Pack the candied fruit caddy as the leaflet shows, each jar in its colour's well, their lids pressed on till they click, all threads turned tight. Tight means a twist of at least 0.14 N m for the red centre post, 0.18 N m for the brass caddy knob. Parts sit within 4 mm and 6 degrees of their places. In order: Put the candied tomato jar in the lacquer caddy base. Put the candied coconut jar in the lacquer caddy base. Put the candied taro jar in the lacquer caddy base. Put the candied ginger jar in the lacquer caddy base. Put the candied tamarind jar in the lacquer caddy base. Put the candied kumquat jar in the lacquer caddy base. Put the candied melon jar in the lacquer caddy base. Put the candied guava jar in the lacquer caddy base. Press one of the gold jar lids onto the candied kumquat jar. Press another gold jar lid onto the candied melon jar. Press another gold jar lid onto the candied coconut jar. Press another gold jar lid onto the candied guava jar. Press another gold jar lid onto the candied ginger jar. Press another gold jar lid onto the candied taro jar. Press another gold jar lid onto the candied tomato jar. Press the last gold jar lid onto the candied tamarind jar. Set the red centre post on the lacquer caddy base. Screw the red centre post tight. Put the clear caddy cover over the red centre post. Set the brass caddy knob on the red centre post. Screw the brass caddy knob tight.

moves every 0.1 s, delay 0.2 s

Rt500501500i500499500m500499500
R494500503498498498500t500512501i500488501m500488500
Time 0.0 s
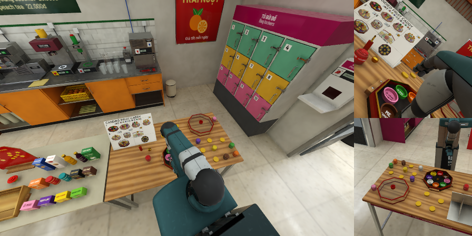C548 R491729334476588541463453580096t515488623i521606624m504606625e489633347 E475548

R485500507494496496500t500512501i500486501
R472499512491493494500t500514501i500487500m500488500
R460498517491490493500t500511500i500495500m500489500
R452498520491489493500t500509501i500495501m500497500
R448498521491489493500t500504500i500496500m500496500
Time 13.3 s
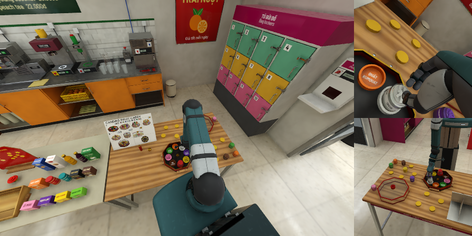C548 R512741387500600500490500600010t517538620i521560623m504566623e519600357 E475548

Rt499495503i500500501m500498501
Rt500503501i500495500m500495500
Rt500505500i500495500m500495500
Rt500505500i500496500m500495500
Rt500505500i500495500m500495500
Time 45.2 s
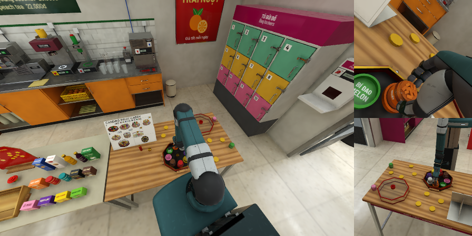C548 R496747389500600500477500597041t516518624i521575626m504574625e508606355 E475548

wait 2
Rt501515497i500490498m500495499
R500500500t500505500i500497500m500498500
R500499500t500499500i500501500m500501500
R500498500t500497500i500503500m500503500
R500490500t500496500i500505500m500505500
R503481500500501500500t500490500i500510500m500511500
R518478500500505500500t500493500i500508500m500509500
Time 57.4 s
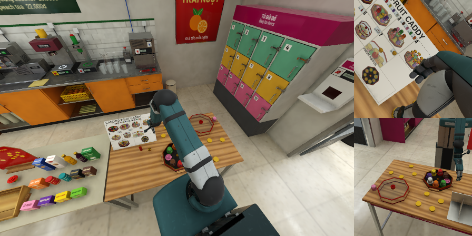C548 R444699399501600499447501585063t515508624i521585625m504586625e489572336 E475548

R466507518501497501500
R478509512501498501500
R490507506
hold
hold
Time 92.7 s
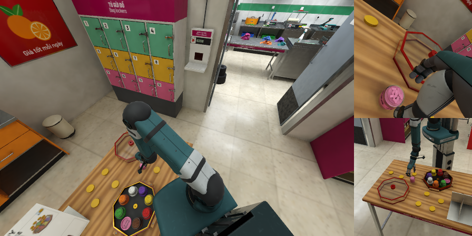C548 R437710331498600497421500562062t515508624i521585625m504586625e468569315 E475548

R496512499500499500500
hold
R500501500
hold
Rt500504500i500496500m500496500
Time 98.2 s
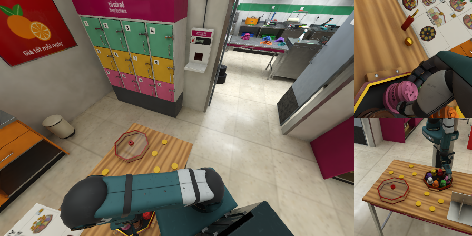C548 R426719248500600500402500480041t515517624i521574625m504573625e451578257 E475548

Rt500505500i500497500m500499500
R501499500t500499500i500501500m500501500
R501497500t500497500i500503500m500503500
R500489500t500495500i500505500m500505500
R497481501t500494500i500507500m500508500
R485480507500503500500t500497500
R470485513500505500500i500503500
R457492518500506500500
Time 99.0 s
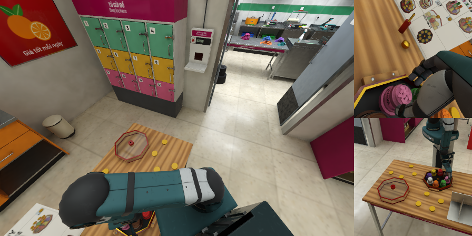C548 R425713248500600500402500480054t515511624i521581625m504580625e453574258 E475548

R451497520500506500500
R449499522500506500500
R448499523500506500500
R448500523500506500500
R449500522500505500500
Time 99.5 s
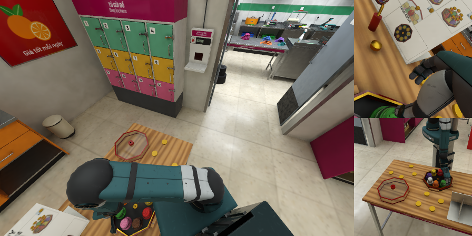C548 R401710258500600500400500492056t515511624i521582625m504582625e453572266 E475548

R449503522500504501500
R451508522500504501500
R458520519500503501500
R466530515500502501500
R481532509500501501500
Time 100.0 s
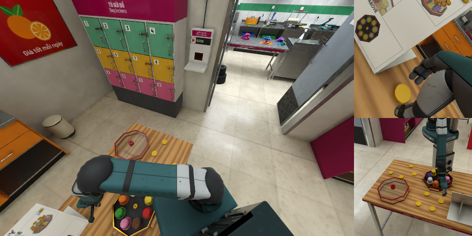C548 R374713269501600500400501500056t515511624i521582625m504582625e448583272 E475548

R493526504
R499515501
R500505501500500501500
hold
hold
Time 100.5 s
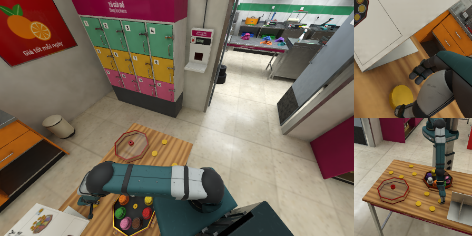C548 R367726272500600500400500502056t515511624i521582625m504582625e443599274 E475548

R503504501t500495500i500505500m500505500
R504509502
R503510502
R502509501
R501506500
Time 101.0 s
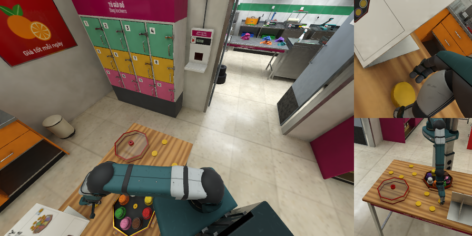C548 R367728272500600500400500502064t515507624i521586625m504587625e443600275 E475548

R500503500
R500501500
hold
hold
Rt500513500i500488500m500488500
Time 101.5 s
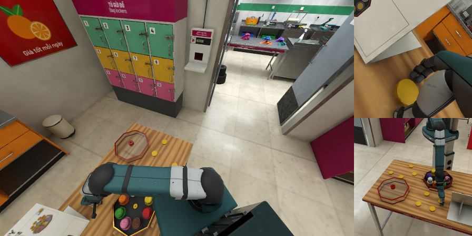C548 R368730272500600500400500502065t515506624i521587625m504587625e443602275 E475548

R500500501500501500500
Rt500512500i500488500m500488500
R500500500500500500500t500510500i500488500m500488500
Rt501507499i500495499m500499499
Rt502518496i499490497m501498498
Rt503528493i499486496m501496498
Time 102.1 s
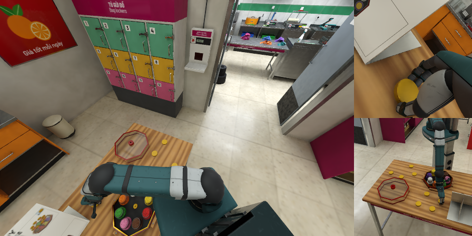C548 R368730273500600500400500503043t515516625i521575626m504574626e443603275 E475548

Rt502525494
R500498500t502526494i499480496m500491498
R500495500t502525494m500490498
R500488501
R501479501
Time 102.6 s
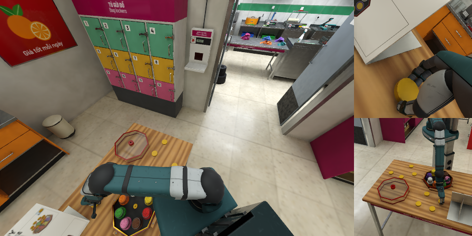C548 R368730273500600500400500502042t515519624i521576625m504575625e443602275 E475548

R506467501
R512458501
R523458502500501500500
R535464503
R545476504500501499500
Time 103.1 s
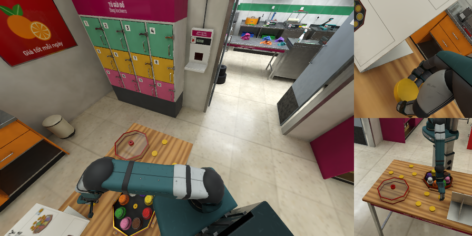C548 R370717273499600500400499502041t515518624i521575625m504574625e446589275 E475548

R550488504500501499500
R553496504500502499500
R553500505
R552503505500502499500
R548507505500502499500
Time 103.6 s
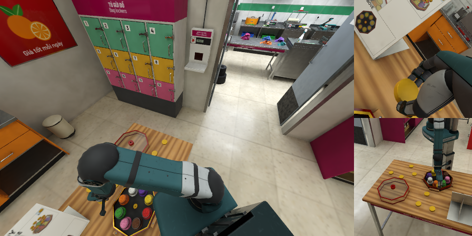C548 R393706275499600500400499505041t515518624i521575625m504574625e454571276 E475548

R535511503
R520514502
R508510501
hold
hold
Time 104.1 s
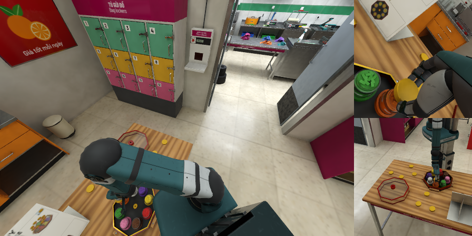C548 R414710277500600500400500507041t515518624i521575625m504574625e454570278 E475548

R500500500
R500501500
R500505500t501526493i500482496m501492498
R501509500
R501510500
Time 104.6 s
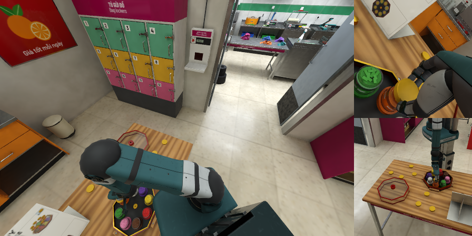C548 R414711277500600500400500507041t515518624i521575625m504574625e454571278 E475548

R500510500
R500509500
R500508500
R500508500
R500509500
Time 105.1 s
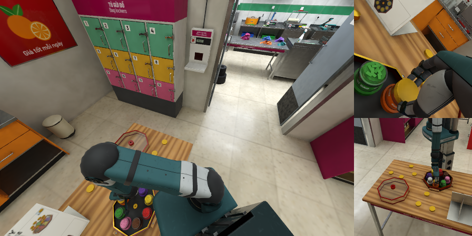C548 R414716277500600500400500507041t514518624i522575625m504574625e451575278 E475548

R500509500
Rt504527494
hold
hold
R501503500t502514498i499491499m500496499
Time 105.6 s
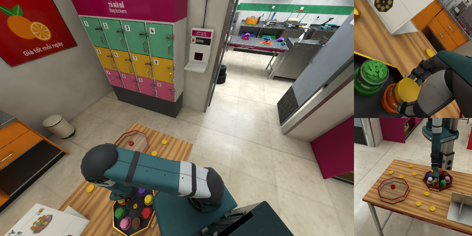C548 R414717277499600500400499507041t513517624i522574625m504574625e450577278 E475548

R501500500t499500500i500499500m500499500
R501499500t500498500i500502500m500502500
R501497500t500496500i500504500m500504500
R501489500t501491500i500510500m500511500
R498483502500501500500t501490500i499512500m500512500
R487484511500503500500t501493500i499508500m500508500
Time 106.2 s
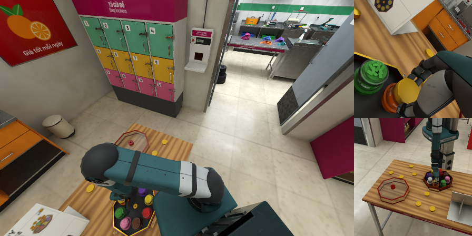C548 R415716277500600500400500507047t513514624i522577625m504576625e451576278 E475548

R475489522500505500500t501498500i499503500
R466494530500506500500
R463498533500506500500
R462499535500506500500
R461499536500506500500
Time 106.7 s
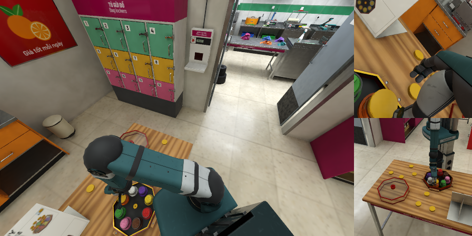C548 R405710285500600500401500513066t515506624i521588625m504587625e454571282 E475548

R461500536500505500500
R461500535500505501500
R462499535501505501500
R462500535501504501500
R462503535501504501500
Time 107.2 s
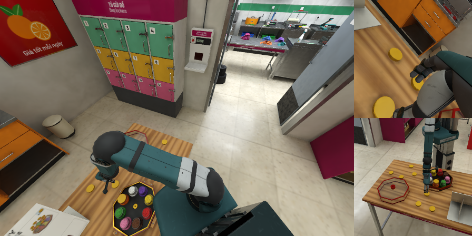C548 R384710303500600499403501524066t515506624i521588625m504587625e452579291 E475548

R464509533500504501500
R474523524
R486535514
R495534507
R499525502500500501500
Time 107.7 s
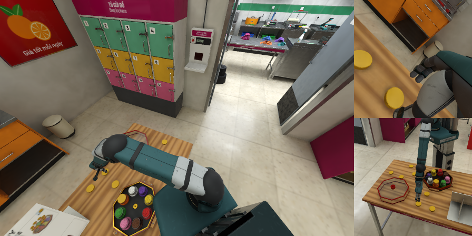C548 R365715319500600499405501530066t515506624i521588625m504587625e448594297 E475548

R501513500
R501505500
hold
R500500500500500500500
hold
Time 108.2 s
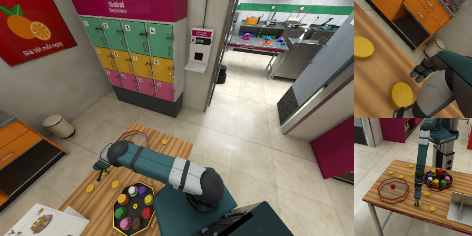C548 R364726321500600500405500530066t515506624i521588625m504587625e446605299 E475548

hold
R501508500t500506500i500495500m500495500
R501515500
R500513500t500506500i500495500m500495500
R499506500t500505500i500495500m500495500
R500502500t500504500i500495500m500495500
